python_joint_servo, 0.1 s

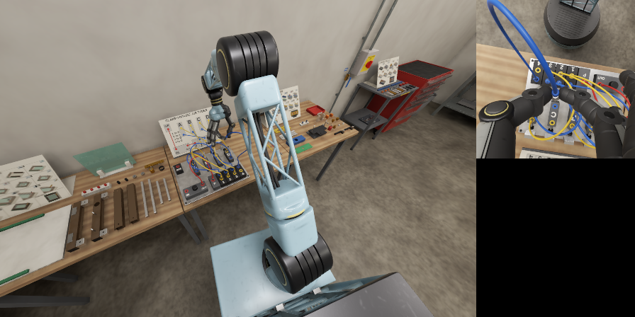R joints -8 37 -5 85 -2 79 -103, 704 39 1234, -36 -11 -93, -30 95 1, 6, tips 0 -16 175, 30 96 176, 0 13 177, -30 94 177. Torso joints 686. Base. Head -17 49. Camera 15 179 1835, 63 -20 -75, -30 -96 0
arm.servo_j([-0.145, 0.645, -0.080, 1.490, -0.033, 1.385, -1.790])
arm.gripper.move(0.006)
arm.move_thumb(0.000, -0.016, 0.175)
arm.move_index(0.030, 0.096, 0.176)
arm.move_middle(0.000, 0.013, 0.177)
arm.move_ring(-0.030, 0.094, 0.177)
torso.move(0.686)
base.move(0.000, 0.000, 0.000)
head.move(-0.301, 0.850)

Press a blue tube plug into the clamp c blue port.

arm.servo_j([-0.126, 0.714, -0.115, 1.375, 0.112, 1.461, -1.528])
arm.gripper.move(0.000)
arm.move_thumb(0.000, 0.005, 0.164)
arm.move_middle(0.000, -0.019, 0.159)
head.move(-0.298, 0.850)
